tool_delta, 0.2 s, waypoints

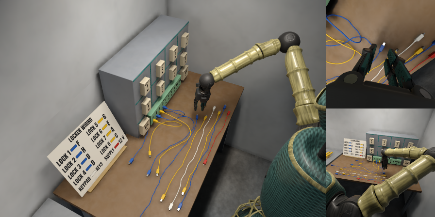R 226 1145 1168, -8 99 12, 100 8 3, 32. Base. Camera 1265, 0 71 71, 100 0 0

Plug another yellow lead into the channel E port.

R490515503493501516500 B500500500
